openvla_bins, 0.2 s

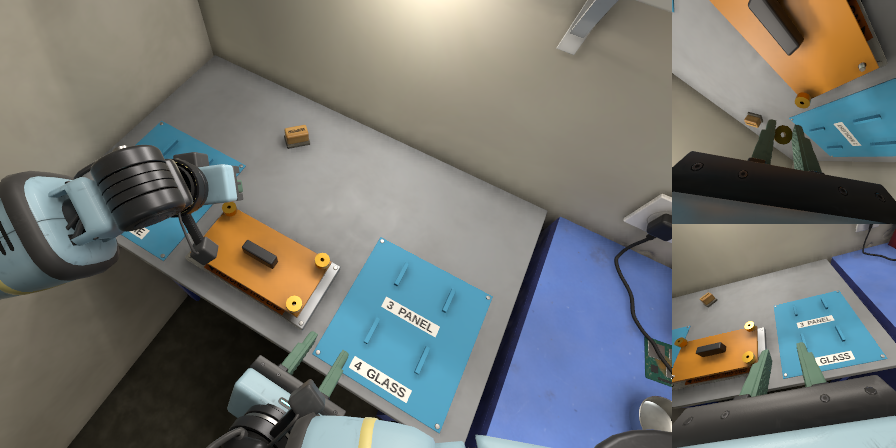R -15 164 478, 40 -35 85, 86 46 -21, 36. L -174 -57 592, 14 -10 98, -98 11 15, 23. Base. Camera 624, 4 -46 -89

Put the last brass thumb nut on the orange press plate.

128 128 128 128 128 128 83 124 136 123 138 117 198 27 128 128 128
